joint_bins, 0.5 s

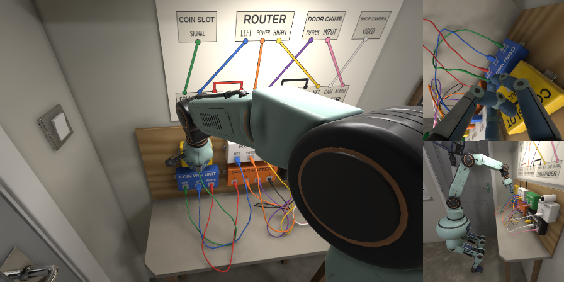R joints -22 17 83 -13 55 26, 547 179 995, 29 -1 -96, 96 0 29, 12, tips 0 27 100, 7 -1 144, -7 0 144. Torso joints 159. Base. Head -8 34. Camera 69 198 1428, 82 -11 -56, -13 -99 0

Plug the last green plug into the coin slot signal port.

129 132 122 129 130 126 36 128 129 129 128 128 128 128 128 128 128 128 128 128 128 128
